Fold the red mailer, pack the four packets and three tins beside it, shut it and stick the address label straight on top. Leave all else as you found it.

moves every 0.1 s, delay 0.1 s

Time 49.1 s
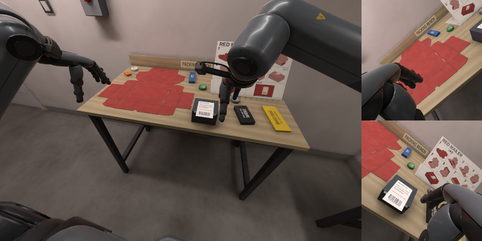C544 R535570337500600500529500596096t517487622i529606624m506607625r482607621e606539273 L427564352500600499471499404096t517513622i529394623m506393625r482393621e381574273 E516543

hold
R500498500 L500498500
R500493500e500493500 L500493500e500493500
R500487500e500486500 L500486500e500486500
R500481499e500481500 L500480499e500481500
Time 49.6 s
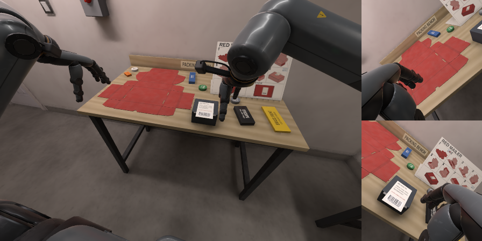C544 R535570337500600499529501596096t517487622i529606624m506607625r482607621e606539273 L427564352500600499471499404096t517513622i529394623m506393625r482393621e381574273 E516543

R500476499e500478500 L500476499e500478501
R500474500e500477500 L500474500e500476501
R500476500e500477500 L500476500e500476501
R500477500e500478500 L500477500e500477500
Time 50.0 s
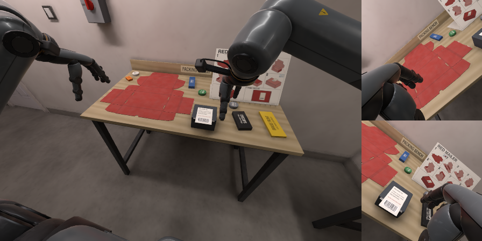C544 R535569337500600500529500596096t517487622i529606624m506607625r482607621e606540273 L427563352500600499471499404096t517513622i529394623m506393625r482393621e381575274 E516543

R500478500e500478500 L500478500e500478500
R500479500e500478500 L501479500e500479500
R500478500e500478500 L501479500e500479500
R500479500e500479500 L500479500e500479499
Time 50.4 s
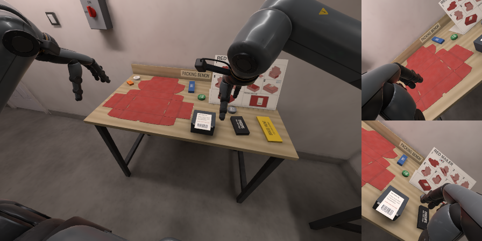C544 R535569337500600500529500596096t517487622i529606624m506607625r482607621e606538273 L427562352500600499471499404096t517513622i529394623m506393625r482393621e381573274 E516543

R500477500e500478500 L500478499e500478500
R500479499e500479500 L500479499e500479500
R501479499e500479500 L500479500e500480500
R501481500e501479500 L500481500e500480499
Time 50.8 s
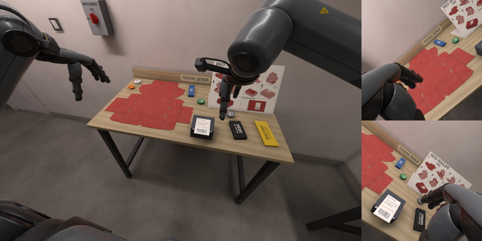C544 R535569337500600499529500596096t517487622i529606624m506607625r482607621e606539273 L427562351500600499471499404096t517513622i529394623m506393625r482393621e381574274 E516543

R500484500e501480500 L500484500e500482497
R500491500e500488500 L500491500e500489498
hold
hold
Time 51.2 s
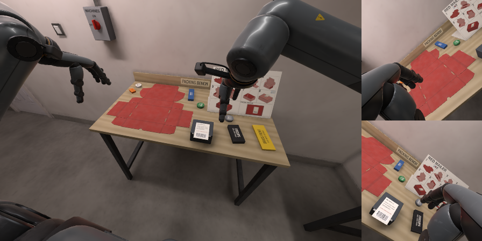C544 R535571337500600500529500596096t517487622i529606623m506607625r482607621e606539273 L427565352500600499471499404096t517513622i529394623m506393625r482393621e381574273 E516543

hold
hold
hold
B500500501
B500500506
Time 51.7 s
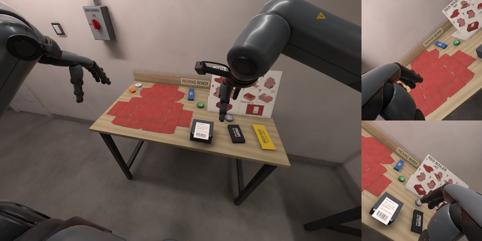C544 R535570337500600500529500596096t517487622i529606623m506607625r482607621e606539273 L427564352500600499471499404096t517513622i529394623m506393625r482393621e381574273 E516543

B500500514
B500500524
R498500500 L498499499 B500500533
B500500541
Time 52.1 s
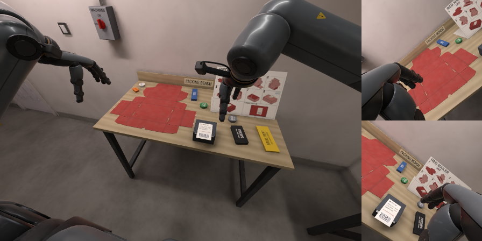C544 R535570337500600500529500596096t517487622i529606623m506607625r482607621e605539274 L427564352500600499471499404096t517513622i529394623m506393625r482393621e380574272 E516543

B500500547
B500500553
B500500560
R499499500 L499500499 B500500565
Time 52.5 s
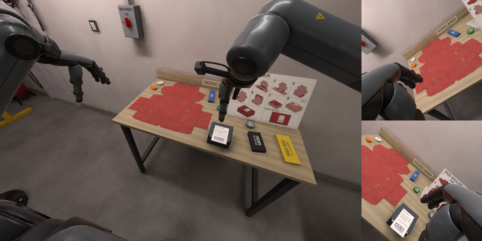C544 R534570337500600500529500596096t517487622i529606623m506607625r482607621e606539273 L427564351500600499471499404096t517513622i529394623m506393625r482393621e381574273 E516543

B500500571
B500500575
B500500579
B500500581
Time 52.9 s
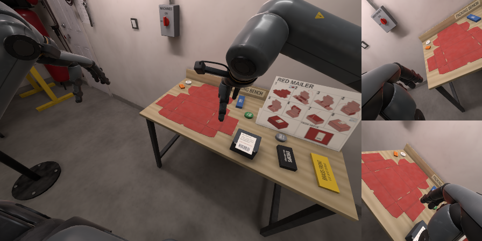C544 R534570337500600499529501596096t517487622i529606623m506607625r482607621e606539273 L427564351500600499471499404096t517513622i529394623m506393625r482393621e381574273 E516543

B500500582
R500500499 B500500584
B500500584
B500500583
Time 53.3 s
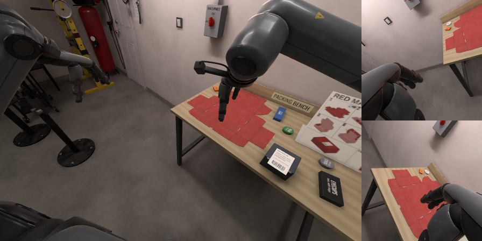C544 R534570337500600499529501596096t517487622i529606623m506607625r482607621e605539273 L427564351500600499471499404096t517513622i529394623m506393625r482393621e381574273 E516543

B500500581
B500500578
B500500575
B500500570
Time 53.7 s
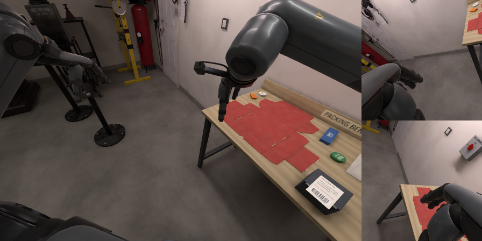C544 R534570337500600499529501596096t517487622i529606623m506607625r482607621e606539273 L427564351500600499471499404096t517513622i529394623m506393625r482393621e381574273 E516543

B500500565
B500500559
B500500552
B500500545
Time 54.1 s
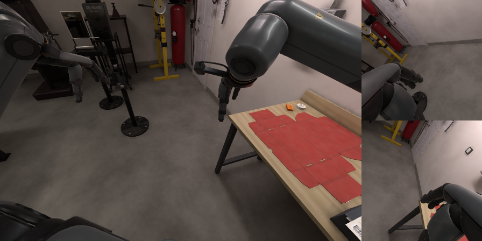C544 R534570337500600499529500596096t517487622i529606623m506607625r482607621e606539273 L427564351500600499471499404096t517513622i529394623m506393625r482393621e381574273 E516543

B500500537
R502500499 L502500500 B500500530
B500500522
B500500514
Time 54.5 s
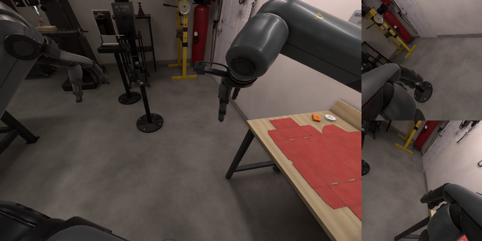C544 R534570337500600500529500596096t517487622i529606623m506607625r482607621e605539274 L427564351500600499471499404096t517513622i529394623m506393625r482393621e381574272 E516543

R502500500 L502499501
B505500500
L501500500 B513500499
B522500499
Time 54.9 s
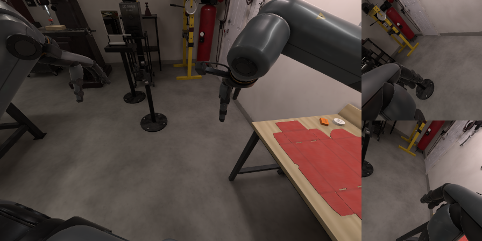C544 R535570337500600500529500596096t517487622i529606623m506607625r482607621e606539274 L427564352500600499471499404096t517513622i529394623m506393625r482393621e382574274 E516543

B531500500
B540500500
B547500500
B553500500
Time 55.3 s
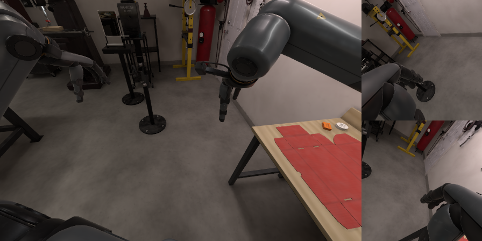C544 R535570337500600500529500596096t517487622i529606623m506607625r482607621e606539274 L427564352500600499471499404096t517513622i529394623m506393625r482393621e382574274 E516543

B559500500
R500500501 B563500501
B567500501
B569500501
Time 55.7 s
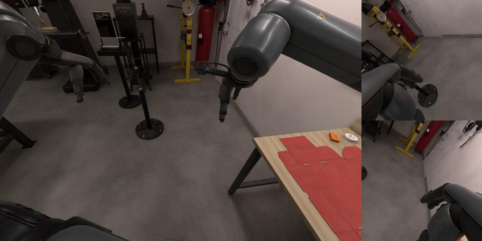C544 R535570337500600500529500596096t517487622i529606623m506607625r482607621e606539274 L427564352500600499471499404096t517513622i529394623m506393625r482393621e381574274 E516543

B569500500
B569500500
B568500500
B564500501
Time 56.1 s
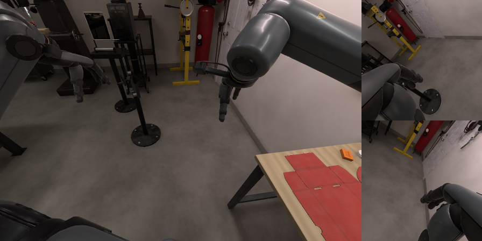C544 R535570337500600499529501596096t517487622i529606623m506607625r482607621e606539273 L427564351500600499471499404096t517513622i529394623m506393625r482393621e381574273 E516543

B560500501
B555500501
B549500500
B541500500
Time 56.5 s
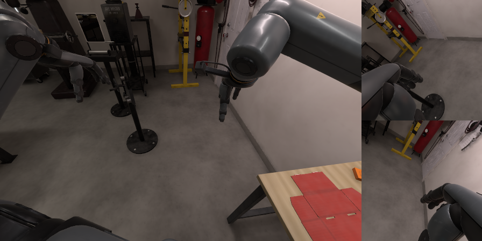C544 R535570337500600499529501596096t517487622i529606623m506607625r482607621e606539273 L427564351500600499471499404096t517513622i529394623m506393625r482393621e381574273 E516543

B533500500
B524500500
B515500500
hold
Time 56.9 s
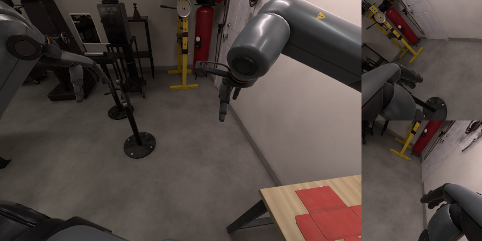C544 R535570337500600499529501596096t517487622i529606623m506607625r482607621e606539272 L427564351500600499471499404096t517513622i529394623m506393625r482393621e381574272 E516543

B501500495
B499500487
L500499499 B500500476
R502501501 L502500501 B500500466
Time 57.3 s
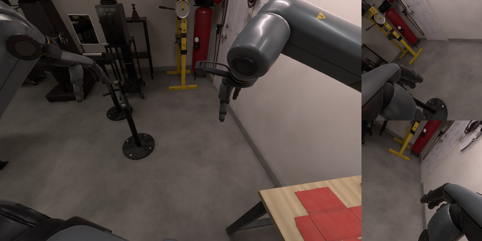C544 R535570337500600499529500596096t517487622i529606623m506607625r482607621e607539273 L427564352500600499471499404096t517513622i529394623m506393625r482393621e382574274 E516543

R503501501 L503500502 B500500457
B500500449
L501499499 B500500443
R501499499 B500500437
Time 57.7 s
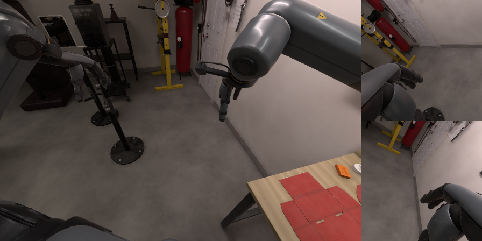C544 R535570337500600499529501596096t517487622i529606623m506607625r482607621e606539273 L427564352500600499471499404096t517513622i529394623m506393625r482393621e381574273 E516543

B500500431
L501500501 B500500425
B500500422
R501500499 B500500419
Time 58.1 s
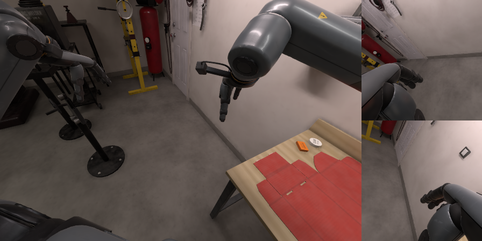C544 R535570337500600500529500596096t517487622i529606623m506607625r482607621e608539270 L427564352500600499471499404096t517513622i529394623m506393625r482393621e383574277 E516543

B500500418
B500500417
B500500418
B500500420
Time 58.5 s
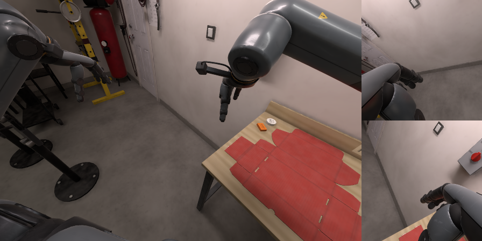C544 R535570337500600499529500596096t517487622i529606623m506607625r482607621e608539269 L428564352500600499471499404096t517513622i529394623m506393625r482393621e383574277 E516543

B500500425
B500500428
B500500434
B500500440
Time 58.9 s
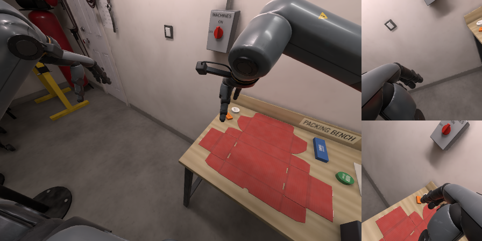C544 R535570337500600499529501596096t517487622i529606623m506607625r482607621e606539273 L428564352500600499471499404096t517513622i529394623m506393625r482393621e381574273 E516543

L499500499 B500500448
B500500456
R499500500 B500500464
B500500473
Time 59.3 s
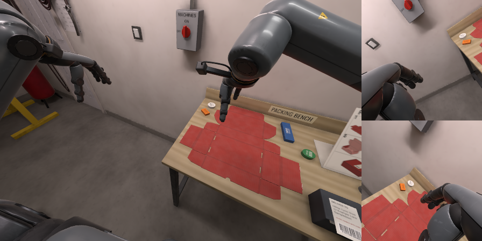C544 R535570337500600500529501596096t517487622i529606623m506607625r482607621e606539273 L427564352500600499471499404096t517513622i529394623m506393625r482393621e381574273 E516543

L499500499 B500500483
R498499500 L498500499 B500500492
hold
hold
